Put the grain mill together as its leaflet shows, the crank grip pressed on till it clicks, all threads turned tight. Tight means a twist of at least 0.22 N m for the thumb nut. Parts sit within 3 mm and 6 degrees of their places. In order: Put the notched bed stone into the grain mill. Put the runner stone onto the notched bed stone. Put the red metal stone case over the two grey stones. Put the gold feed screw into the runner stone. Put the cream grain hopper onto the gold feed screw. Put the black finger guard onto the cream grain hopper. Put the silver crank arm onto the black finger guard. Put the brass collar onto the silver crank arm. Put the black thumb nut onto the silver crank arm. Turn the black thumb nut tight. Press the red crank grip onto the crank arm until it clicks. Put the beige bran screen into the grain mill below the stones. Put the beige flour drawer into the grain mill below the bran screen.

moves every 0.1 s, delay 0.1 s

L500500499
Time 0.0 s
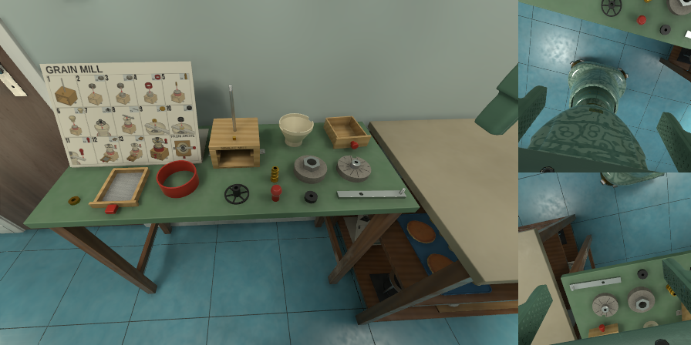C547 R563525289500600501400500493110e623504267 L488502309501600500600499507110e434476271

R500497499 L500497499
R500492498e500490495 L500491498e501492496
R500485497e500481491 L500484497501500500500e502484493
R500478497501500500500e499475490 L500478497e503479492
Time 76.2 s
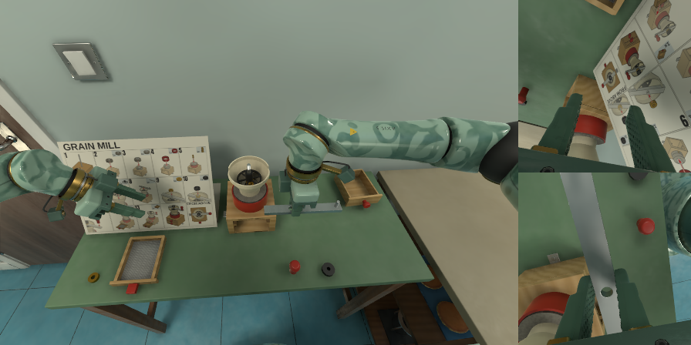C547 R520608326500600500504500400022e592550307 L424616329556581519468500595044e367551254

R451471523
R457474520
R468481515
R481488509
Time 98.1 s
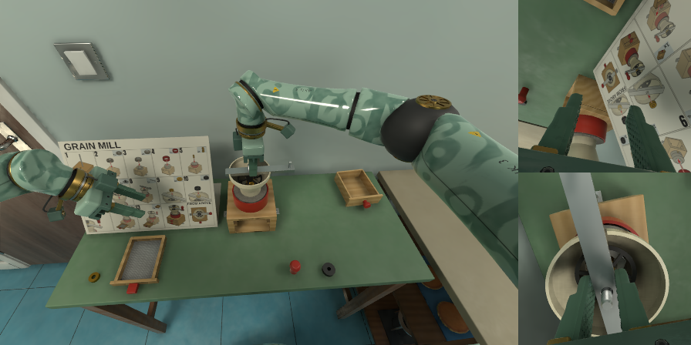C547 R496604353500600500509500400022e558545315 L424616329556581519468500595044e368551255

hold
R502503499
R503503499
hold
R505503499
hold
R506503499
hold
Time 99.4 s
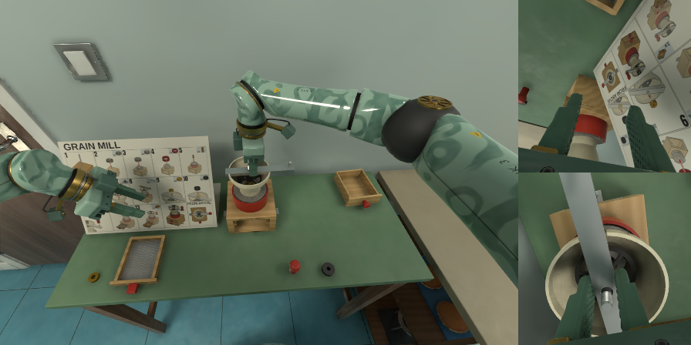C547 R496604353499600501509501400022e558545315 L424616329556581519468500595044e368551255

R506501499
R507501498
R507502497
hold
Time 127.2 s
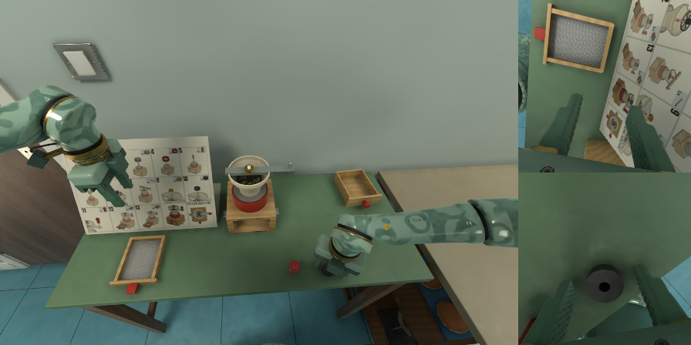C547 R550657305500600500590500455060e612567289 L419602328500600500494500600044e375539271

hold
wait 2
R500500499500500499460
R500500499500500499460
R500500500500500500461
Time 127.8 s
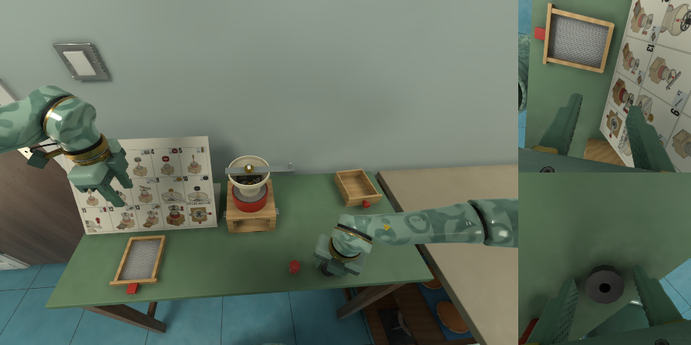C547 R550657305500600500589500455039e611567290 L419602328500600500494500600044e375539271

hold
hold
hold
R500492500
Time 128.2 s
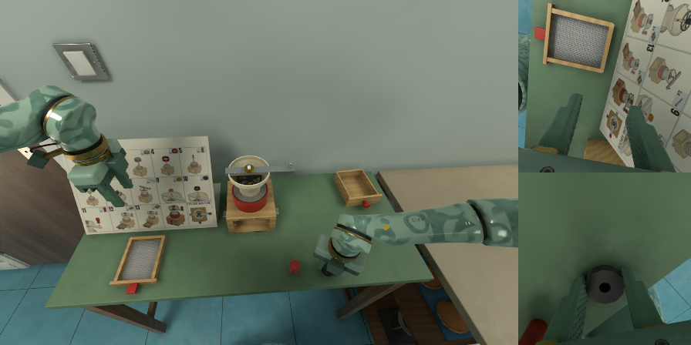C547 R550657305500600500589500455035e611567290 L419602328500600500494500600044e375539271

R500479500
R494466505500496500500e502479508
R486457512500488500500
R478454518500481500500
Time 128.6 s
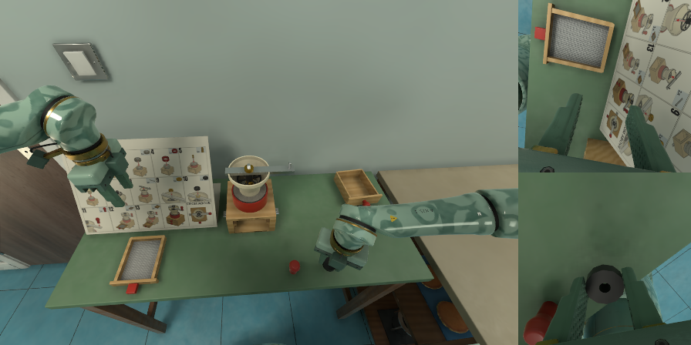C547 R549647307500600500591500459035e612562291 L419602328500600500494500600044e375539271

R474453522500478500500
R473454523500477500500
R473454523500477500500
R473455523500477500500
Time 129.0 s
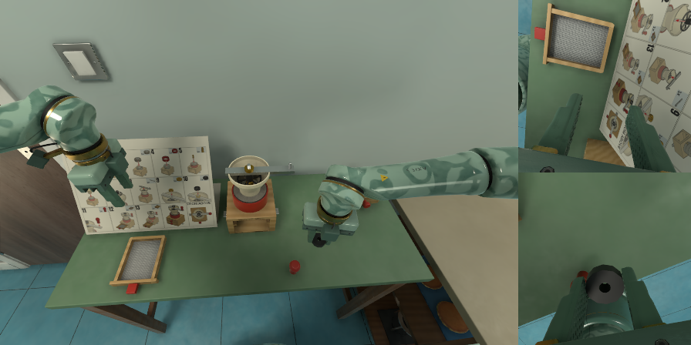C547 R538628316500600500599500490035e606551299 L419602328500600500494500600044e375539271

R473454523500477500500
R473455524500477500500
R473458524500477500500
R470461526500475500500
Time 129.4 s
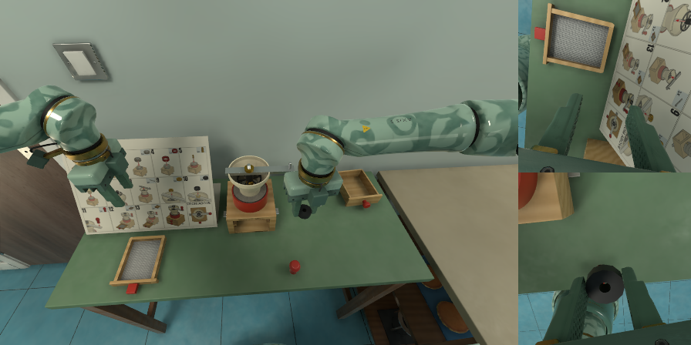C547 R527609325500600500597500523035e596539306 L419602328500600500494500600044e375539271

R468468526500473500500
R466475529500471500500
R465484530501470501500
R464490530501469501500
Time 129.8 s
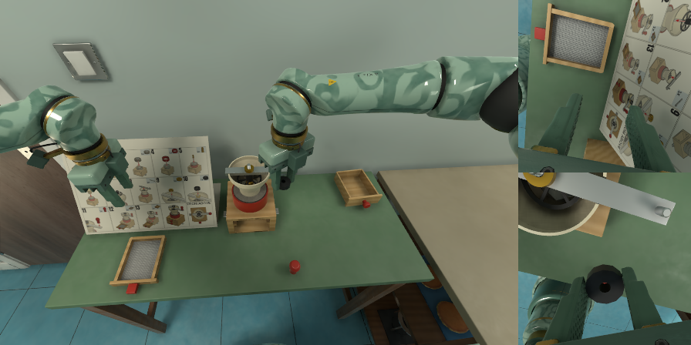C547 R513596337501600499581500559035e582530311 L419602328500600500494500600044e375539271

R465496530501470501500
R470499526501474501500
R479501519501481500500
R488501511501488500500
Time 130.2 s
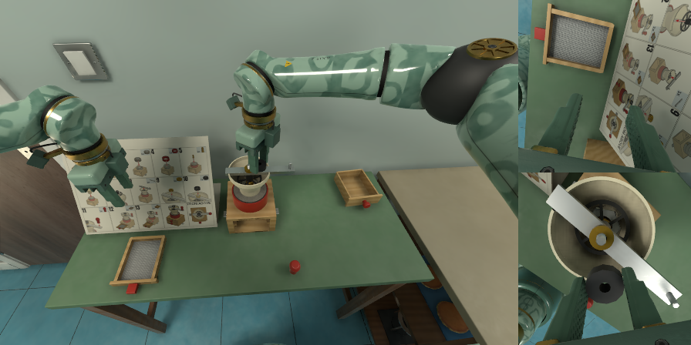C547 R500594348500600499551500586035e564528314 L419602328500600500494500600044e375539271

hold
R500500501
hold
hold
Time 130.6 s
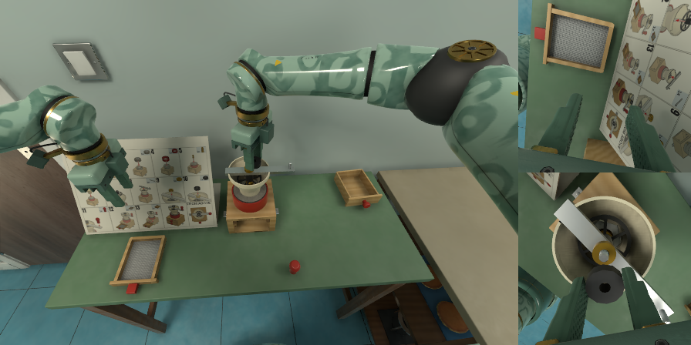C547 R497594350501600500545500589035e559529314 L419602328500600500494500600044e375539271

R493503505
R488505509500500501500
R490504507
R496501503
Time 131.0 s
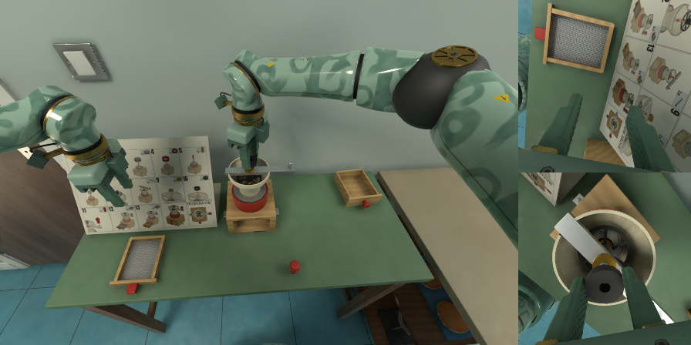C547 R494596353500600500545500589035e555530314 L419602328500600500494500600044e375539271

hold
hold
R500500499
R500502499
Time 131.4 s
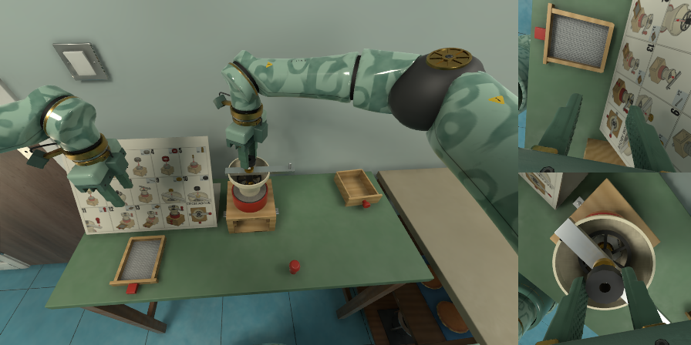C547 R494596353500600500545500589035e554531314 L419602328500600500494500600044e375539271

R500504499499500499500
R501505500
R501506500
R501505499
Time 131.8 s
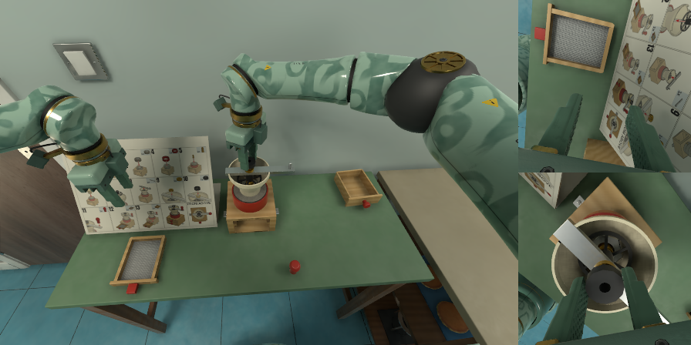C547 R494597353500600499545501589035e554531314 L419602328500600500494500600044e375539271

R501499500
hold
hold
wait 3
R502499499500524500500
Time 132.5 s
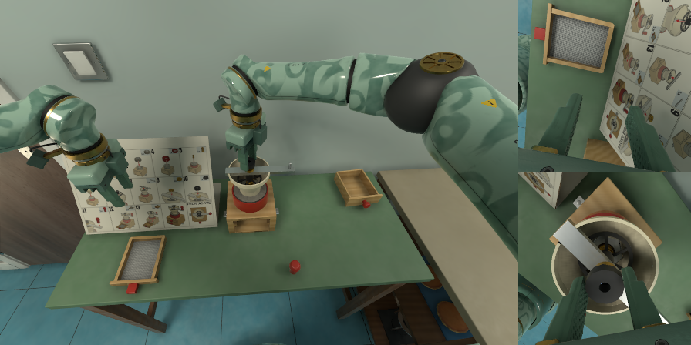C547 R494598353500600499545501589035e553532314 L419602328500600500494500600044e375539271

R502499500500547499500
R502499499500558499500
R501499499500559499500
R501499499500560498500
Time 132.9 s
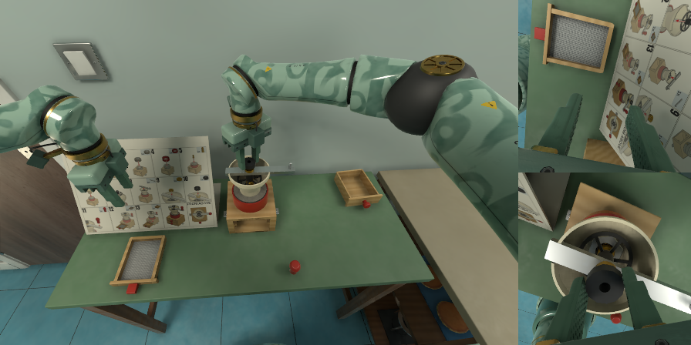C547 R494598353500600499584501554035e554533314 L419602328500600500494500600044e375539271

R501499499500559498500
R501499499500558498500
R501499499500558498500
R501499499499558498500
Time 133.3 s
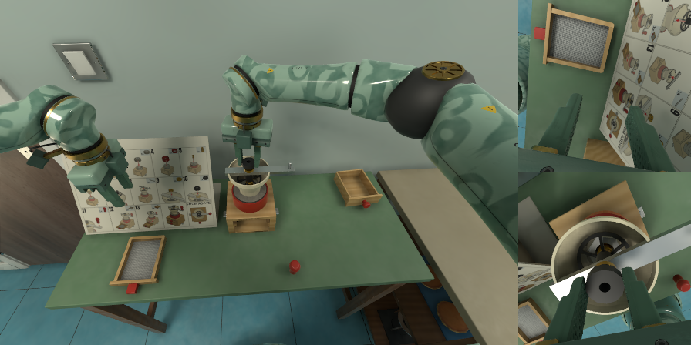C547 R494598353499600500596501472035e555534315 L419602328500600500494500600044e375539271

R500499499499559498500
R500499499499559498500
R500499500499558498500
R500499500499558499500
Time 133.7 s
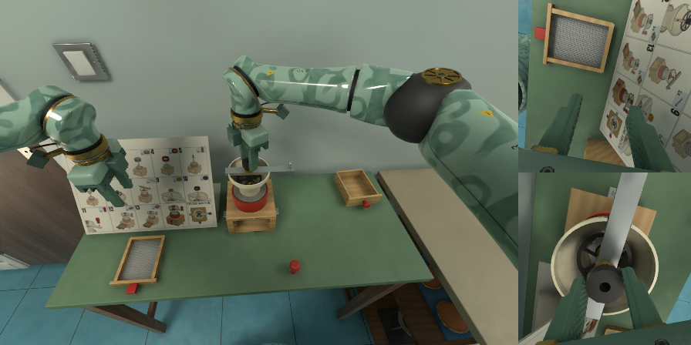C547 R494598353500600500542500409035e555536315 L419602328500600500494500600044e375539271

R500499500499558499500e499510500
R500499500499559499500
R500499500500555500500
R500499501500536500500
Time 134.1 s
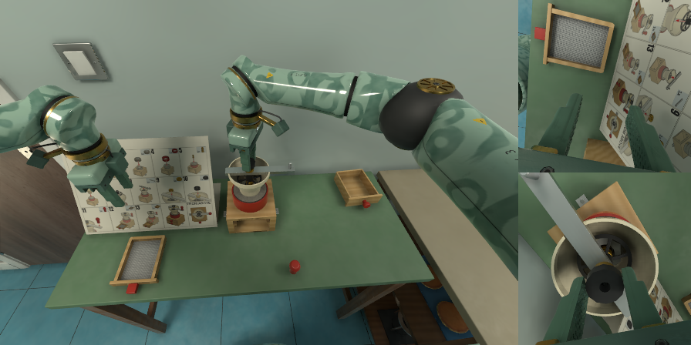C547 R494598353501600499461500408035e555540315 L419602328500600500494500600044e375539271

R500499501500514500500
hold
hold
R500499501500475501512
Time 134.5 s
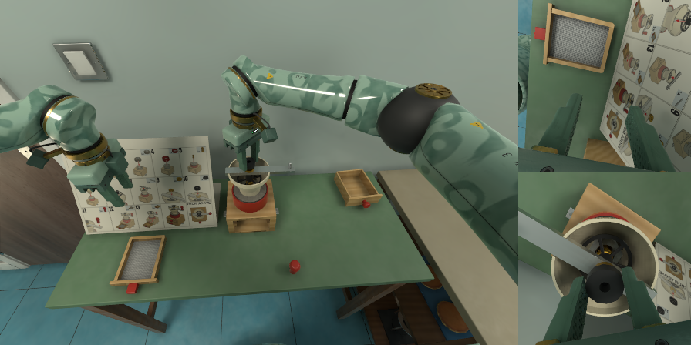C547 R494598353501600499433500425035e555541315 L419602328500600500494500600044e375539271

R500499501500451502500
R500499500500440502500
R500500499500440501500
R500500499501439501500
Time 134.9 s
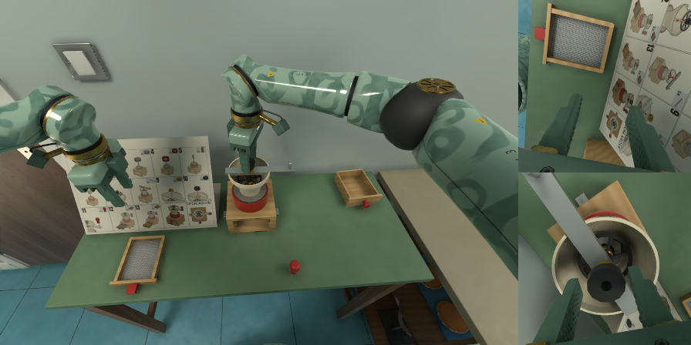C547 R494598353500600499482499402047e555539315 L419602328500600500494500600044e375539271

R500500499501440501500
R500499500500441501500
R500499500500440501500
R500500499500440501500
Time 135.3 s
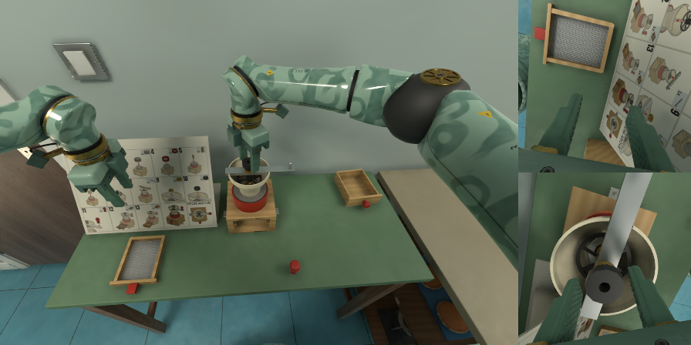C547 R494598353500600500564500423047e555536315 L419602328500600500494500600044e375539271

R500499499500440501500
R500499500500440501500
R500499500500440501500
R501500499500440501500
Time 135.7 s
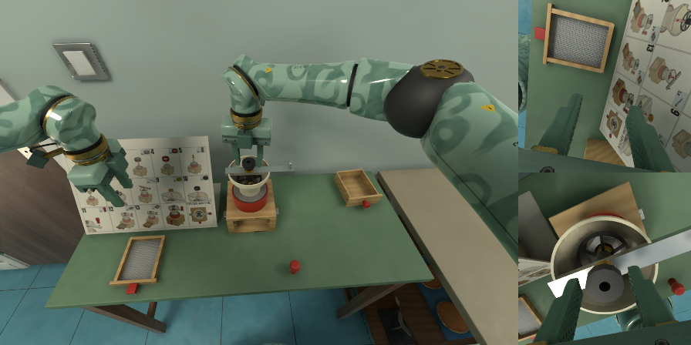C547 R494598353500600499600500500047e554534314 L419602328500600500494500600044e375539271

R501499499501440501500
R500500499500440501500
R500499500500440501500
R500500500500440501500
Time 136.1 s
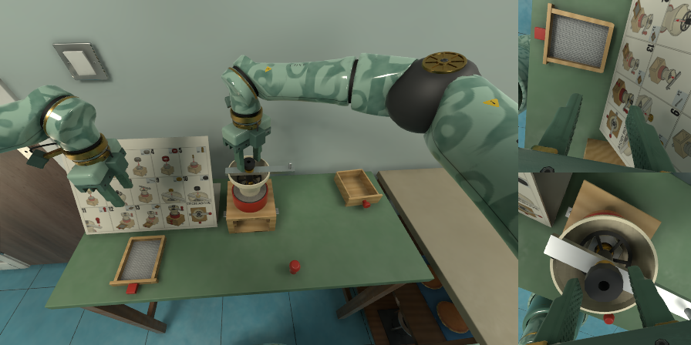C547 R494598353500600500565500576047e554532314 L419602328500600500494500600044e375539271

R500499500500440501500
R500499499500441501500
R500499499500440501500
R500500499500440501500
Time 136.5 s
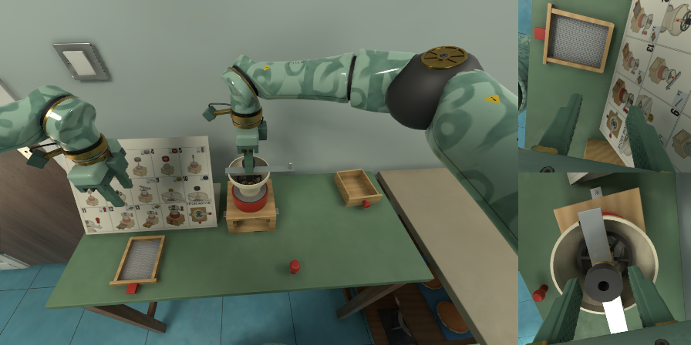C547 R494598353500600500484500599047e553530314 L419602328500600500494500600044e375539271

R500500500500440501500
R501500500500440501500
R501499499500440501500
R500499499500440501500
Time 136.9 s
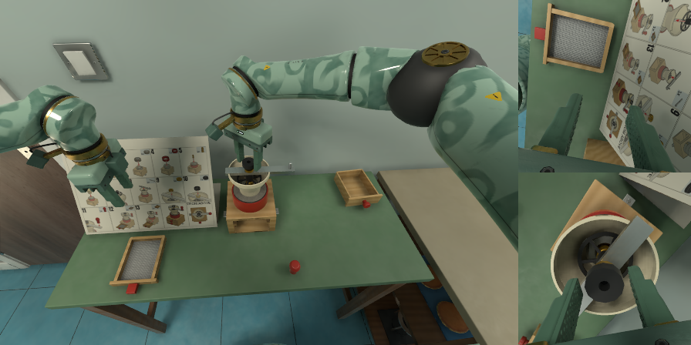C547 R494598353500600500414500551047e553529314 L419602328500600500494500600044e375539271

R500499500500444501500
R500500500500464500500
R500500499500487500500
hold
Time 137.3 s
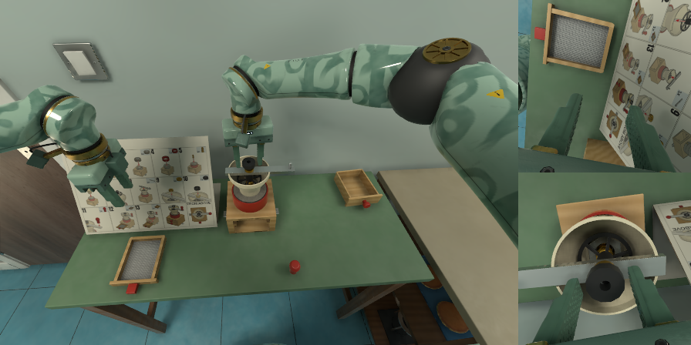C547 R494598353500600500402500480047e553528314 L419602328500600500494500600044e375539271

R501499499500500500500
R501499500
hold
R500500500500504500480
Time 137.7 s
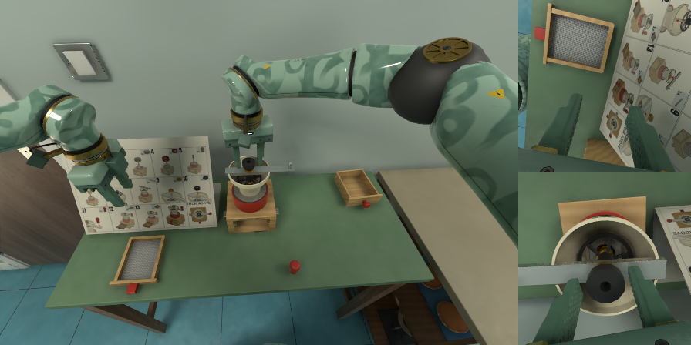C547 R494598353500600500402500478047e553528314 L419602328500600500494500600044e375539271

R500500499500524500500
R500500499500546499500
R501499499500557499500
R501499499500560499500
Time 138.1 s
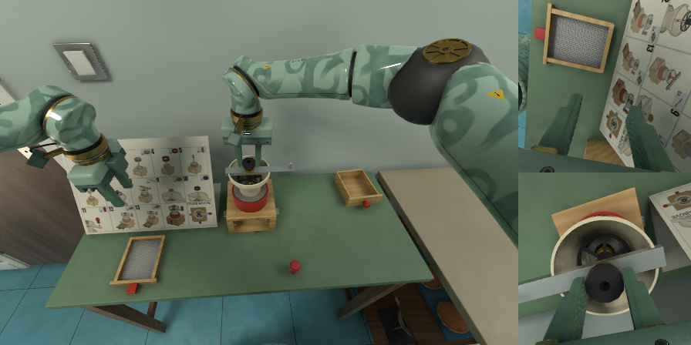C547 R494598353500600500401500511035e553528314 L419602328500600500494500600044e375539271

R501499499500560499500e501507502
R501499500499561498500
R501499500499560498500
R501499500499559498500
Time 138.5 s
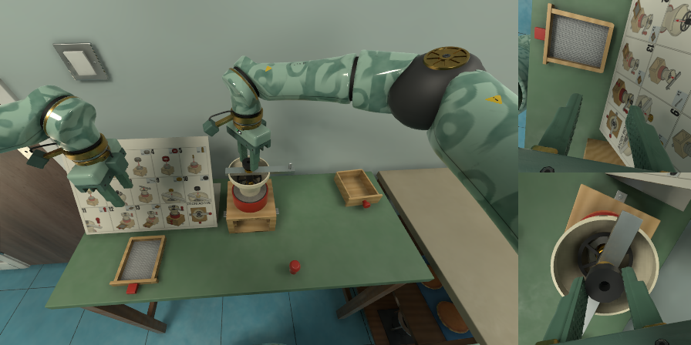C547 R494598353500600500445500583035e554531314 L419602328500600500494500600044e375539271

R501499500500560499500
R501499500500560499500
R501499500499560499500
R501499500499559499500
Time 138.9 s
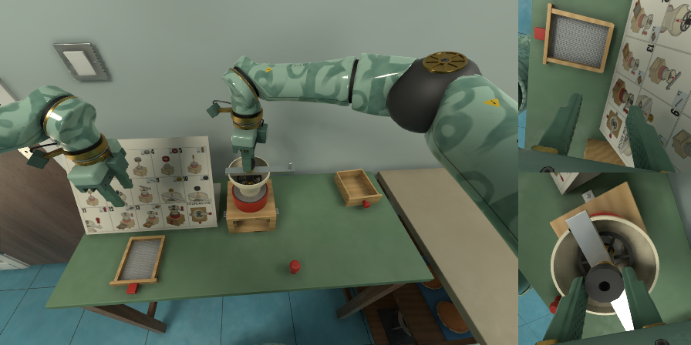C547 R494598353500600500527500596035e554532314 L419602328500600500494500600044e375539271

R500499500500560499500
R501499500500560499500
R501499500500561499500
R501499500500559498500
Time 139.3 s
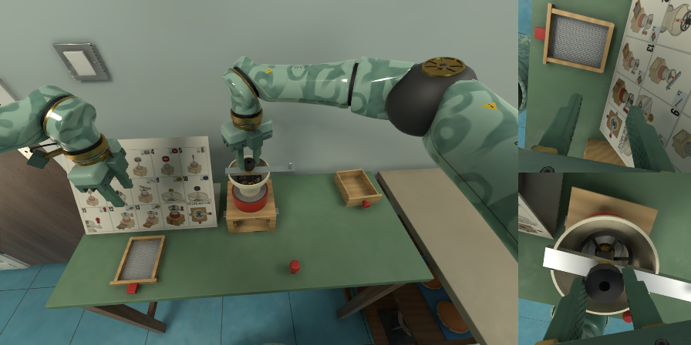C547 R494598353500600500591500541035e554533314 L419602328500600500494500600044e375539271

R501499500500559498500
R501499500500559498500
R501499500500560498500
R501499500499560498500
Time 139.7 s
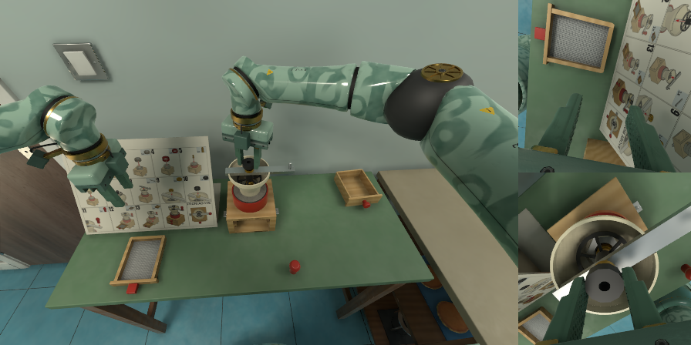C547 R494598353500600500591500458035e555535315 L419602328500600500494500600044e375539271

R501499500499559499500
R501499500499559498500
R501499500499560498500
R501499500499560499500
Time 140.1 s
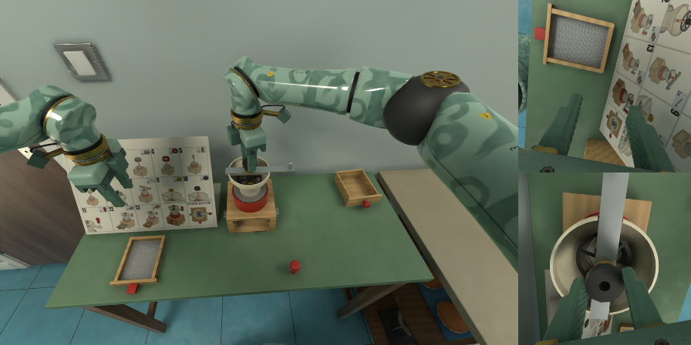C547 R494598353500600500527500404035e555537315 L419602328500600500494500600044e375539271

R501499500499560499500
R501499500499557499500
R501499500499536499500
R501499500500514500500
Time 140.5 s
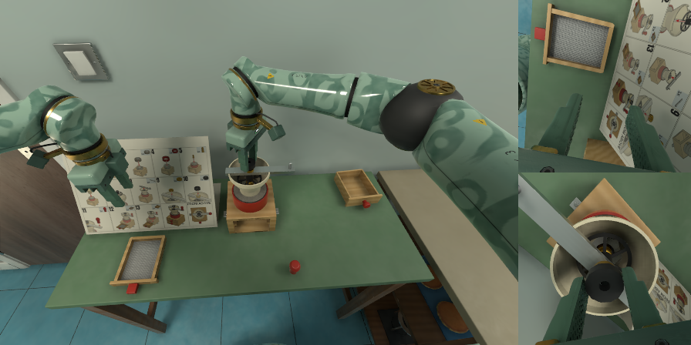C547 R494598353500600500445500416035e555540315 L419602328500600500494500600044e375539271

R501499500500502500500
hold
hold
R501499500500475500511
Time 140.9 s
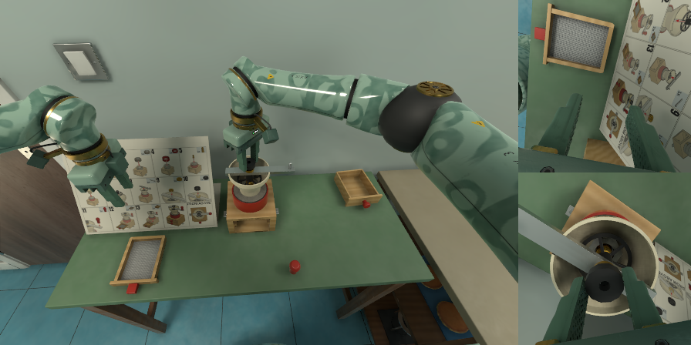C547 R494598353500600500435500424035e555540315 L419602328500600500494500600044e375539271

R501499500500451500500
R501499500500440501500
R500499499500440501500
R500500499500440501500
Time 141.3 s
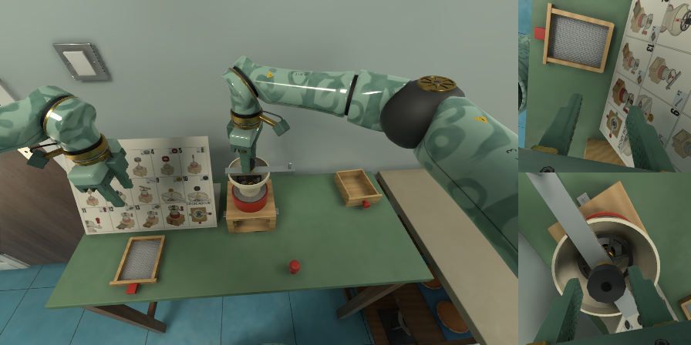C547 R494598353500600500485500401046e555538315 L419602328500600500494500600044e375539271

R500500499500440501500
R500499499500440501500
R500499499500440501500
R500500499500440501500
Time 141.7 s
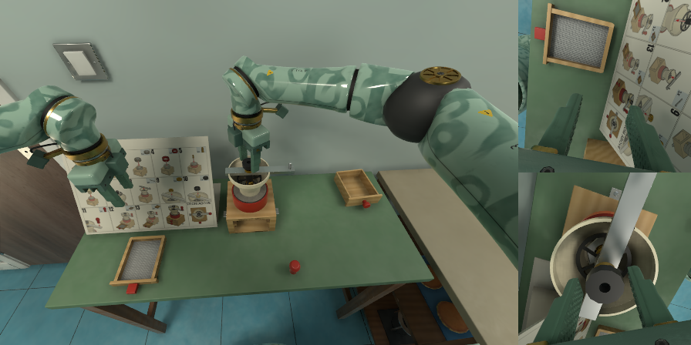C547 R494598353500600499566500425046e555536315 L419602328500600500494500600044e375539271

R500500500501440501500
R500499500500440501500
R500499500500440501500
R500499500500440501500
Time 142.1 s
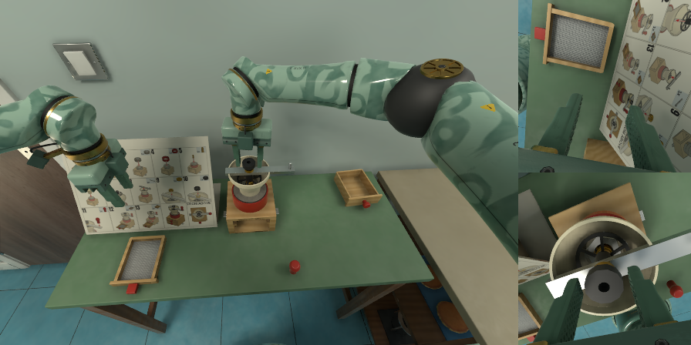C547 R494598353500600499600500502046e554533314 L419602328500600500494500600044e375539271

R500500499500440501500
R500499499500440501500
R500500499500440501500
R500499500500440501500
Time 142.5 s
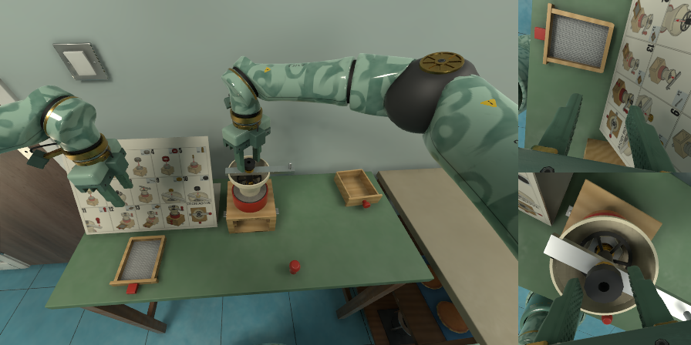C547 R494598353500600499563500578046e553531314 L419602328500600500494500600044e375539271

R501499499500441501500
R501499499500440501500
R500500499500440502500
R500500500500439501500
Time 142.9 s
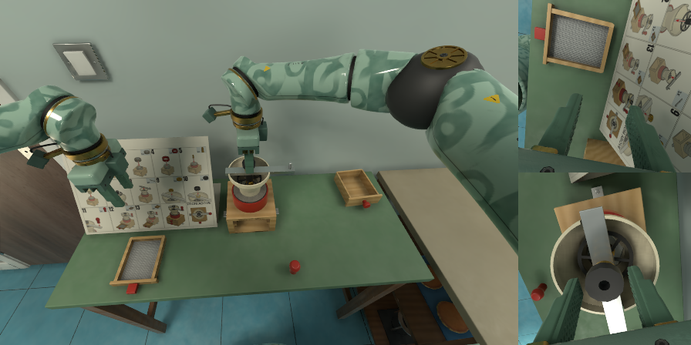C547 R494598353501600500482501598046e553530314 L419602328500600500494500600044e375539271

R501500500500440501500
R500499500500440501500
R500499500500441501500
R500499499500441501500
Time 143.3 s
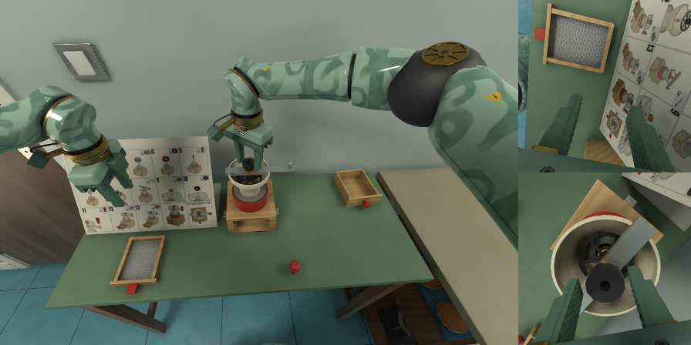C547 R494598353500600500413500549046e553529314 L419602328500600500494500600044e375539271

R500500499500444501500
R500500499500464500500
R500499500500486500500
hold
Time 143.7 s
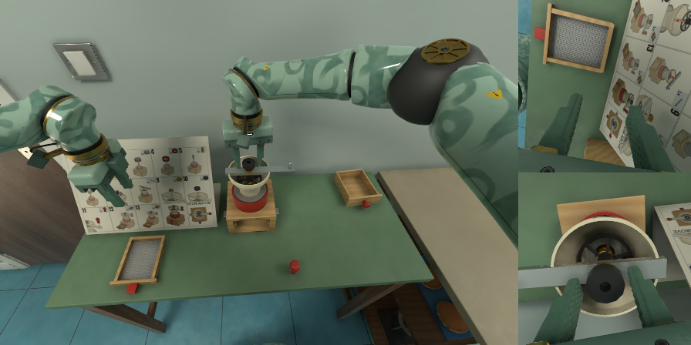C547 R494598353500600500402500478046e552528314 L419602328500600500494500600044e375539271

hold
R501500499500525499480
R501500499500549499500
R500500499500559499500e502506501
